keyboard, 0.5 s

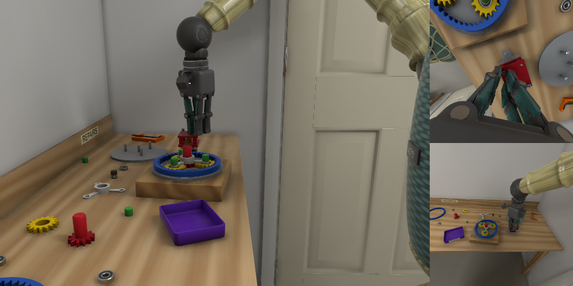R -42 201 939, 3 100 4, -74 0 67, 13. Camera 295, 0 25 97, 100 0 0

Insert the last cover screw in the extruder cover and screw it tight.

> d5 f1 s11 e46 x13
